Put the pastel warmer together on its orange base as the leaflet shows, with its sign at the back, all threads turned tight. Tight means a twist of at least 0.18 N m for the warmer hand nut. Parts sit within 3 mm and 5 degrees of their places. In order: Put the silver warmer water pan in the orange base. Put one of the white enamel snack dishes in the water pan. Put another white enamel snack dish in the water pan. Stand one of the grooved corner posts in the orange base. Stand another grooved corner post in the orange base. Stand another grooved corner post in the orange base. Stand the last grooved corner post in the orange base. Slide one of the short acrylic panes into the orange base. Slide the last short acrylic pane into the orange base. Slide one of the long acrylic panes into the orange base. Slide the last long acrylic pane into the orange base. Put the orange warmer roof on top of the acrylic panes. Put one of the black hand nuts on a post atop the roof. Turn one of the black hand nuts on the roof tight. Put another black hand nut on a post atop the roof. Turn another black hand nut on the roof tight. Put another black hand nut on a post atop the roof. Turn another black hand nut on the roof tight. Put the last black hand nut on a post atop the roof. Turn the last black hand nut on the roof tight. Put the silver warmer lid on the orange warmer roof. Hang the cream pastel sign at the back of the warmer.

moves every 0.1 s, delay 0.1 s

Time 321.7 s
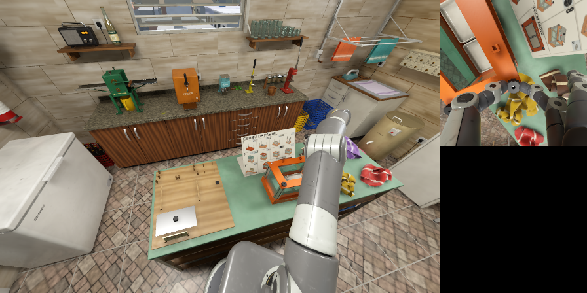C546 R642675399501600502544498590019t500477675i530605672m500519677r470598675e578586326

R503500499500551500500
R503500499500552500500t500513495i500495502r500499500
R503500498500553499500i500495503
R503500498500554499500i500494502r500499500
R502500498500554500500t500514495i500496502m500482493r500498501e493513508
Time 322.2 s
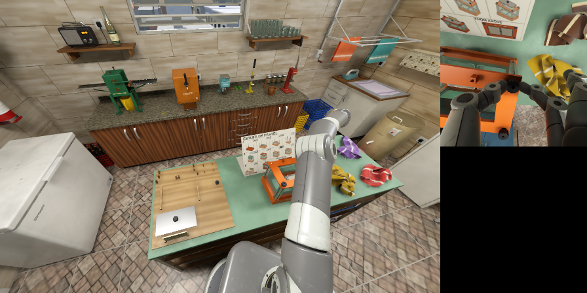C546 R642675399502600500599498511019t500477675i530598675m500519677r470596676e573590329

R502500498500554500500
R502500498499553500500
R502500498499553500500
R502500498500554500500
R501500498500554499500
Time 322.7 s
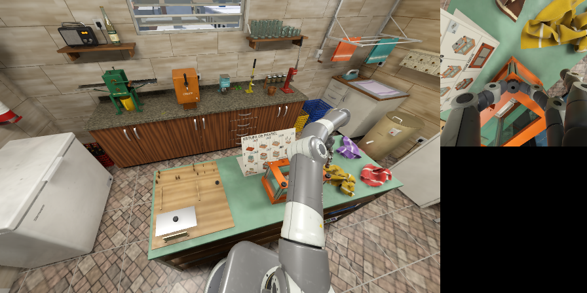C546 R642675399501600498561498421019t500477675i530595677m500519677r470595677e571597331

R501500498500553500500
R501500498500553500500
R501500499500554500500e499513504
R501500499499554500500
R501500499499547500500
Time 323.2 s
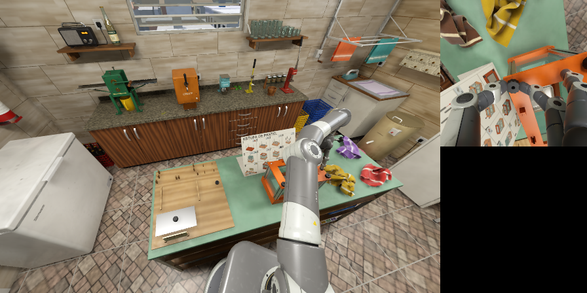C546 R642675399499600498463498407019t500477675i530594677m500519677r470594677e570602333

R501500499500536500500
R501500499500523500500
R501500499500510500500
hold
hold
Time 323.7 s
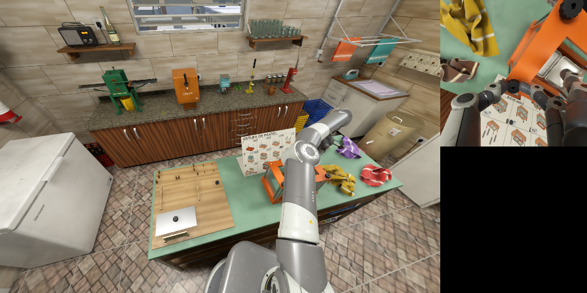C546 R642675399498600499424498435019t500477675i530594677m500519677r470594677e570604334

R500500499500499500500t500510497m500486494
R500500499500497500500t500503499m500495498
R501499499500491500500t500499500m500501500
R501499499500482500500t500498500m500502500
R500499499500467500500t500497500m500503500
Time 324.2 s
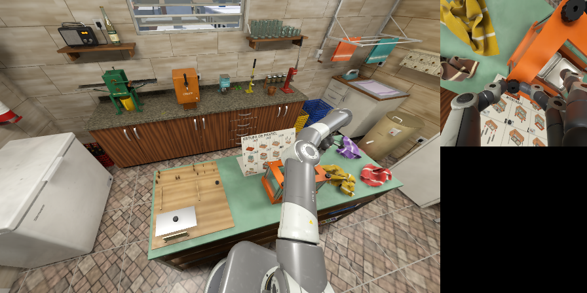C546 R642675399498600498431498427021t500476675i530594677m500521677r470594677e570603333

R500498500500454500500t500496500m500504500e498493498
R500498500500449500500t500494500i500515492m500506500r500515492
R500499500501448500500t500494500i500519489r500517491
R500499499501448500500i500519489m500503501r500517490
R500500499500448500500t500499501i500516489r500515490
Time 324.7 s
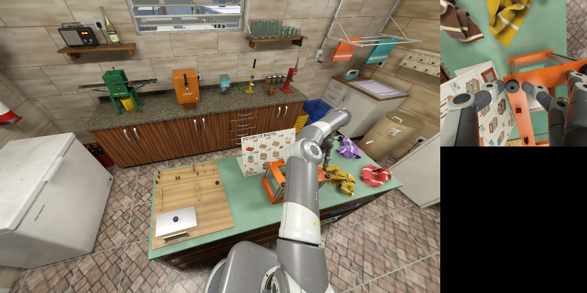C546 R643675398500600498514498401034t500470675i530608669m500527677r470608670e570598332

R500500500500449500500i500512490r500512491
R500500501500448500500i500509493r500511491
R500499500500448500500t500501500e502492496
R500499499500449500500
R500500500500449500500i500501499r500504497
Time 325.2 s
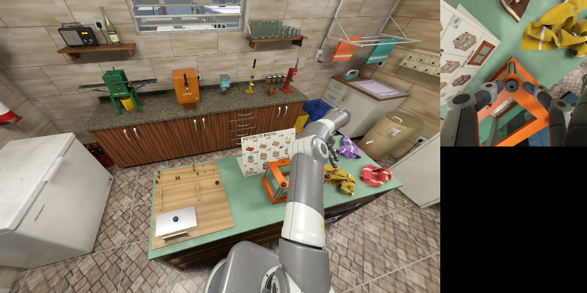C546 R643674399501600499591498458035t500469676i530624657m500528678r470622660e572592330

R501499500500448500500
R500499500500448500500r500502498
R500500500500448500500r500501499
R499500501500449500500
R500500500500449500500e506495496
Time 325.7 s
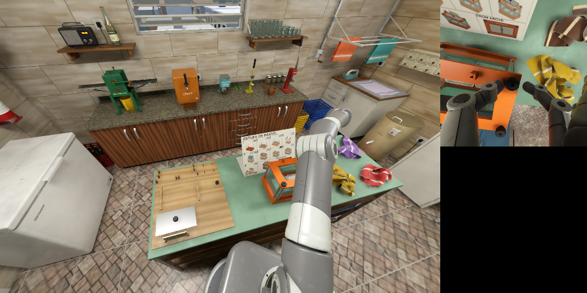C546 R643674399501600501584498554035t500470676i530625657m500528678r470625657e576587327

R500499500500448500500
R499500500500448500500
R500500500500449500500
R500500499500449500500
R500500499500448500500
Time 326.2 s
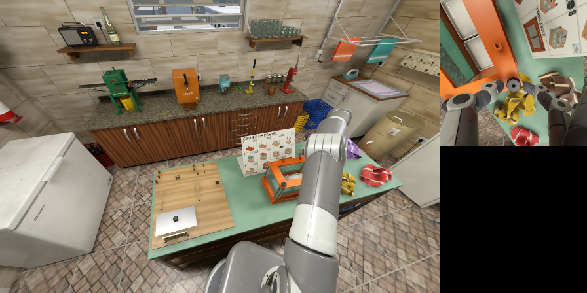C546 R642674399500600502501498600035t500470676i530625657m500528678r470625657e581584323

R499500500499448500500
R500499500500449500500
R500499500500448500500
R500499499500449500500e506500497
R500500499500457500500
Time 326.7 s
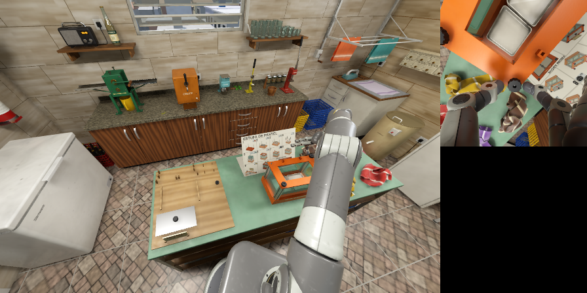C546 R642674399499600501416498555035t500470676i530625657m500528678r470625657e586583321

R499501500500468500500
R500500500500481500500
hold
hold
hold
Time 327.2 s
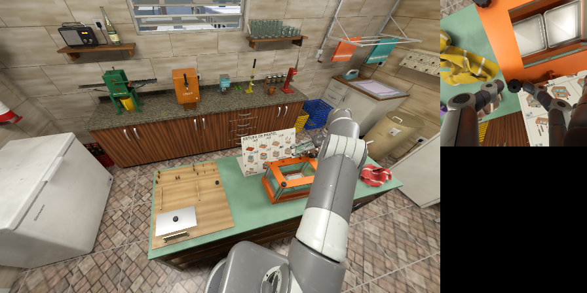C546 R642674399498600500401498516035t500470676i530625657m500528678r470625657e587583320

R500501501t500507500m500493500
R500502501t500503500m500498500
R499502500t500508498i500497503m500488496r500497503
R499501500500501501500t500503500i500500501m500496500r500500501
R499500500500503501500t500505500m500496500
